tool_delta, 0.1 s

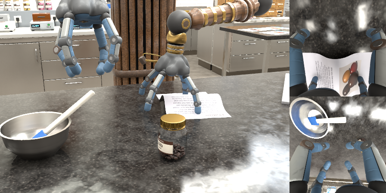R -135 167 720, 9 95 -30, 91 -20 -36, 80, tips 0 -50 179, 50 0 179, 0 49 179, -50 0 179. L 80 373 1057, -12 99 -1, -78 -9 62, 195, tips 0 120 172, 119 0 173, 1 -125 170, -125 1 170. Camera 1291, 0 32 95, 100 1 0

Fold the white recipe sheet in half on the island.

R500500501500500500501t500500500i500500500m500500500r500500500 L497497499499501500500t500493505i488500505m499513509r514499509
